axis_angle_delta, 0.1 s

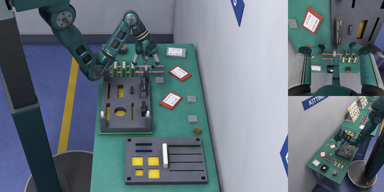R 433 10 165, 1 1 -100, -63 78 0, 44, tips 0 -31 152, 26 15 152, -26 15 152. Base. Camera -128 -1233 1351, 29 64 -71, 92 -40 1

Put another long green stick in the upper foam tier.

position: -0.1 5.5 -0.5; rotation: 0.13 0.11 0.99 7.3; gripper: 4.4; thumb: 0.0 0.0 0.0; index: 0.0 0.0 0.0; middle: 0.0 0.0 0.0
base: 0.0 0.0 0.0
